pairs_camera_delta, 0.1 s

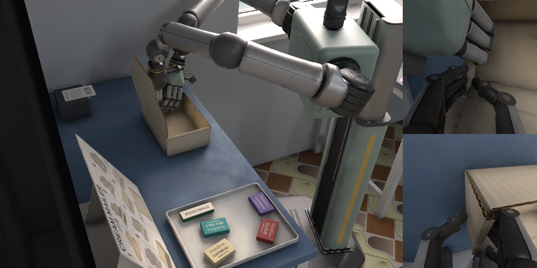R -138 -112 1720, -29 92 27, 50 39 -78, 11, tips 0 -13 143, 23 15 146, 0 16 146, -23 15 145. L -172 -136 1654, -13 58 80, 39 78 -50, 6, tips 0 12 144, 23 -12 148, 0 -12 148, -23 -12 148. Base. Camera 1820, 1 -78 -62

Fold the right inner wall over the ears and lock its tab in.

R: position x=+1 y=+0 z=+0 grip=+20 thumb thumb_x=+0 thumb_y=-12 thumb_z=+2 index index_x=+0 index_y=+8 index_z=+1 middle middle_x=+0 middle_y=+8 middle_z=+1 ring ring_x=+0 ring_y=+10 ring_z=+1 | L: position x=+1 y=-8 z=-7 rotation rx=-0.3 ry=+0.1 rz=+0.0 grip=-1 thumb thumb_x=+0 thumb_y=+0 thumb_z=+0 index index_x=+0 index_y=+1 index_z=+0 middle middle_x=+0 middle_y=+0 middle_z=+0 ring ring_x=+0 ring_y=+1 ring_z=-1 | base forward=+0 left=+0 turn_left=+0.0
